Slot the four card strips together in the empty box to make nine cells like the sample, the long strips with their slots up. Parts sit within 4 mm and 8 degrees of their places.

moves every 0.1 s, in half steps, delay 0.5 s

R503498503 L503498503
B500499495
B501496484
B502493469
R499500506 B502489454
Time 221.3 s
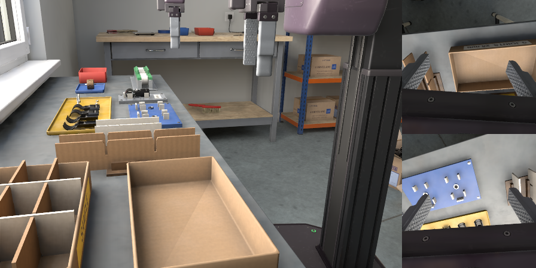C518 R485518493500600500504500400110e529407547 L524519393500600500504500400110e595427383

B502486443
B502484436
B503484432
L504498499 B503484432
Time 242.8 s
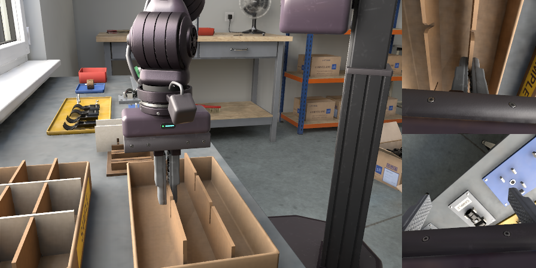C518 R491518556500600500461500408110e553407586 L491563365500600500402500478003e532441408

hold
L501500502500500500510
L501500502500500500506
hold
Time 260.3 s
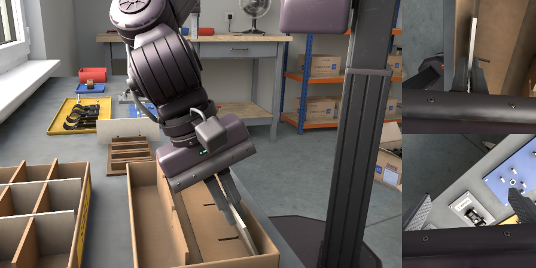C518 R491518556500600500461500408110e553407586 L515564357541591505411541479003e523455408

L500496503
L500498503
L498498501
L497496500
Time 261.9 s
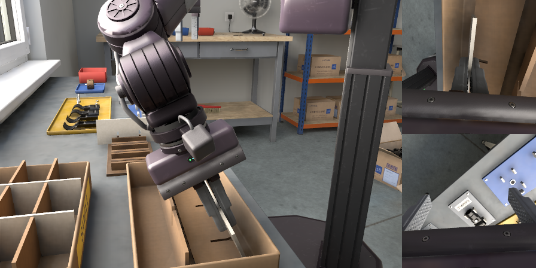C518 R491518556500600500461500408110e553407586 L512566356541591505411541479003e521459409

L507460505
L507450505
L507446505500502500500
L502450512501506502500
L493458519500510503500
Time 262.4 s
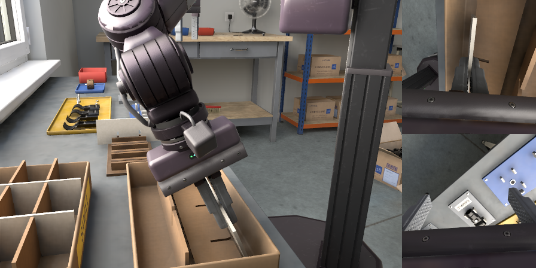C518 R491518556500600500461500408110e553407586 L512564356540591506411540480003e521458408

L483466533499520506500
L472474544501530507500
L467482548499534508500
L466490549499536508500
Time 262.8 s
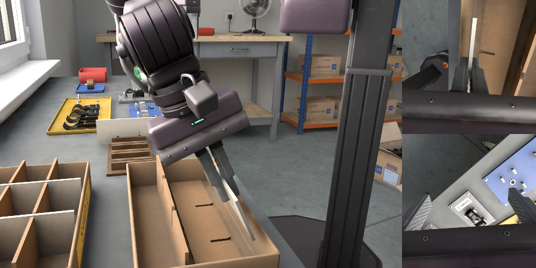C518 R491518556500600500461500408110e553407586 L512552357540592505410540482003e523447409

L467494548501534510500
L466494549503534510500
L467496548503534510500
L467498548502534509500
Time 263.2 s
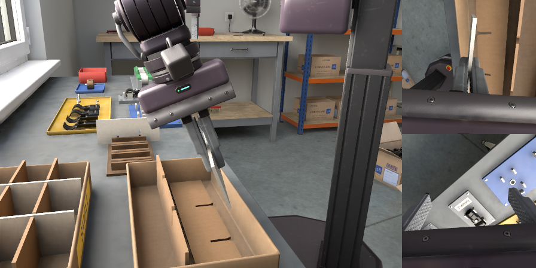C518 R491518556500600500461500408110e553407586 L507547364536593498407536497003e526438411

L466498549503534510500
L467498548505534509500
L467496548505534509500
L469498547505534509500
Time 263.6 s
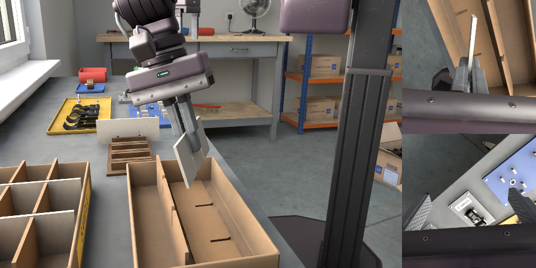C518 R491518556500600500461500408110e553407586 L498546375527596490407529523003e529430414

L467498548506534508500
L467498548506534508500
L467498548506534508500
L467500545506534508500
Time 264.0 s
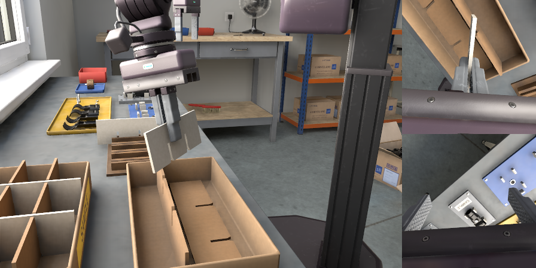C518 R491518556500600500461500408110e553407586 L490546387516598486416521551003e531425416

L469500547507534505500
L467500548507534505500
L466504547508536506500
L467506545509536505500
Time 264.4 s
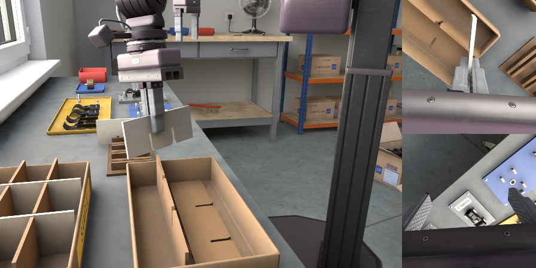C518 R491518556500600500461500408110e553407586 L483546397508599487430515570003e531423417

L467508545508534504500
L469514544508532504500
L478522534507524502500
L488526520504514502500
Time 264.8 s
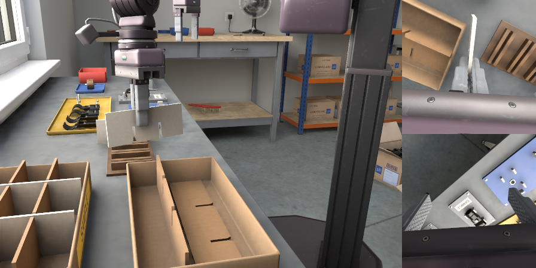C518 R491518556500600500461500408110e553407586 L475546407501600491450508587003e530423418

L495532509
L500534503501502502500
L503528500
L504518502
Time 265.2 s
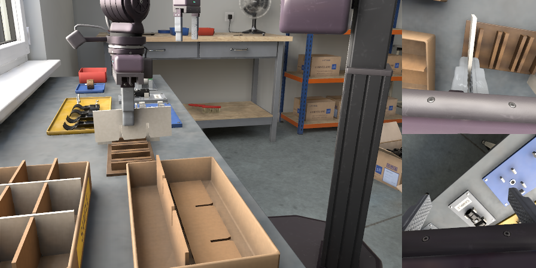C518 R491518556500600500461500408110e553407586 L467549417497600498474501597003e526426418

L504508502
L503500500
hold
hold
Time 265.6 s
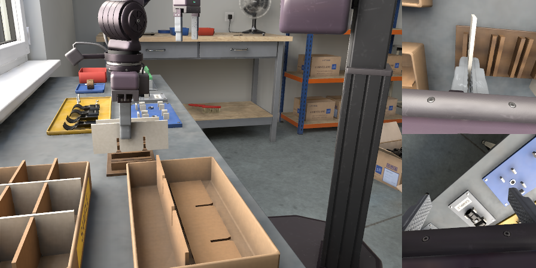C518 R491518556500600500461500408110e553407586 L466557418497600500478499598003e523432416

hold
hold
L503498500
L502498499
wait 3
L503502500
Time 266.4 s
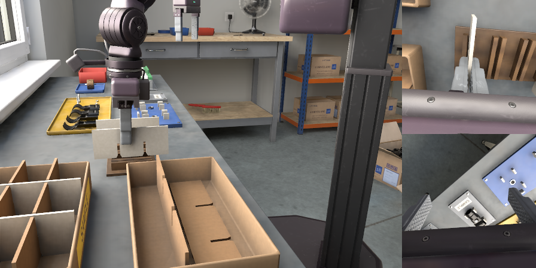C518 R491518556500600500461500408110e553407586 L466559418496600500478499598003e522434415

L503508500497498500500
L503512500
L501514502
L503514500
L503512500
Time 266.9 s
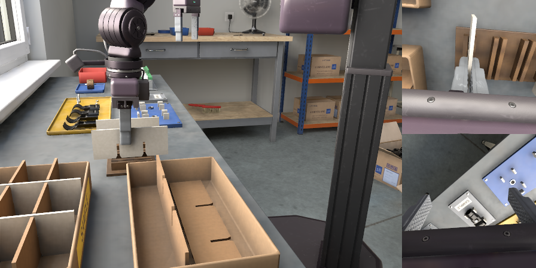C518 R491518556500600500461500408110e553407586 L466559418496600500478499598003e522434415

L503508500
L503506500
hold
hold
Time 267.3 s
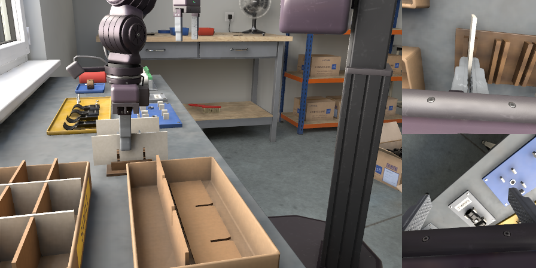C518 R491518556500600500461500408110e553407586 L465563418497600499478500597003e520438414

hold
L503500500500500500510
L503500500500500500505e493500504
hold
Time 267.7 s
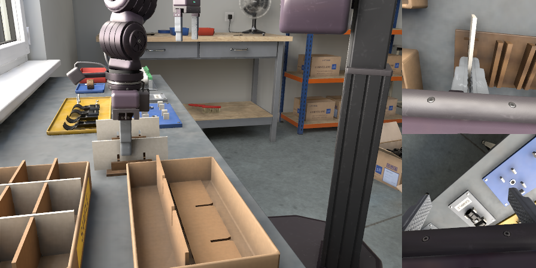C518 R491518556500600500461500408110e553407586 L465564418496600499478500597003e520439414

hold
hold
L504496502
L504492502500500500509
L504484502
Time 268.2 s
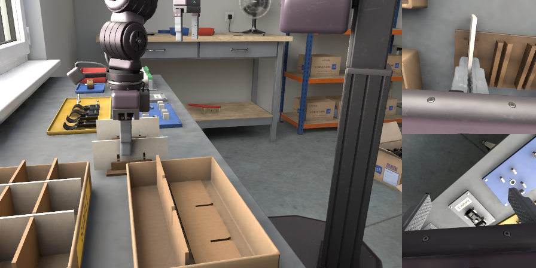C518 R491518556500600500461500408110e553407586 L465565418496600499478500597014e519439415

L503470500500500500519
L501452502
L506446498500498500538
L511452491500492500500
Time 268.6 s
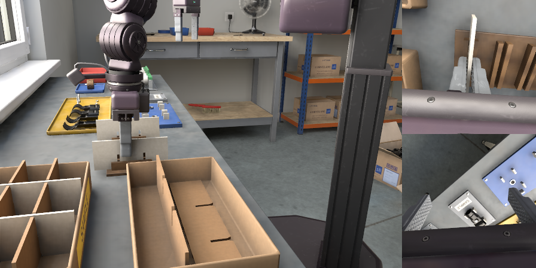C518 R491518556500600500461500408110e553407586 L465564418497600499478500597007e519438415

L519464482500482500500
L526474468500472500500
L532484460500464500500
L535494458502462499500
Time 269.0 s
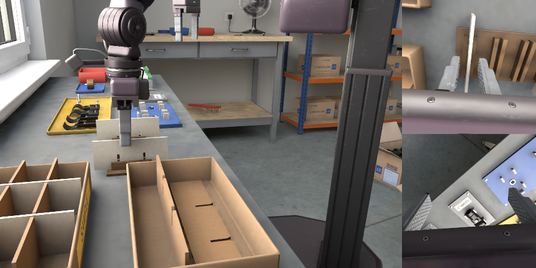C518 R491518556500600500461500408110e553407586 L466556418497600499477500597040e522431416

L536498459502462499500
L534498459500462500500
L534498459500464500500
L535498458500464500500
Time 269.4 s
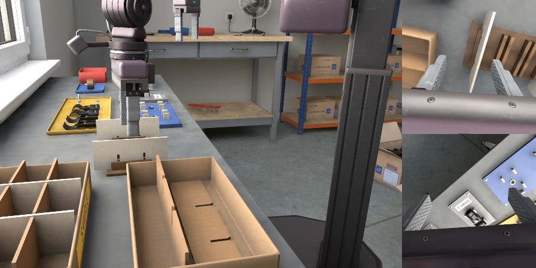C518 R491518556500600500461500408110e553407586 L471550411497600498458500591064e528427416

L535496458500462500500
L534496459500462500500
L534498459500462500500
L535500461500462500500
